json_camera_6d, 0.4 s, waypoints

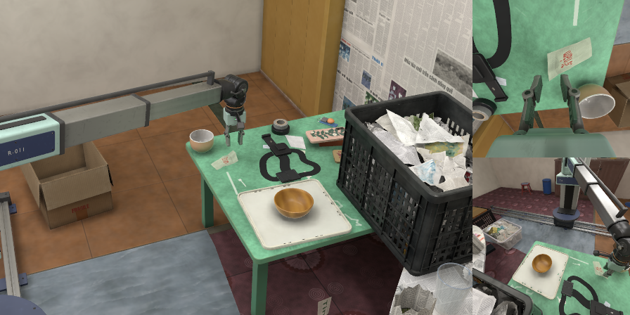R -8 -62 2181, -2 82 57, -96 14 -23, 34. Camera 1265, 1 -82 -57
{"arm": {"position": [-0.008, -0.062, 2.181], "rotation": [0.270, 0.551, -0.790, -0.963, 0.140, -0.232], "gripper": 0.034}}

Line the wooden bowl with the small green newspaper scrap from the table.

{"arm": {"position": [-0.008, -0.012, 2.216], "rotation": [0.270, 0.551, -0.790, -0.963, 0.141, -0.232], "gripper": 0.034}}
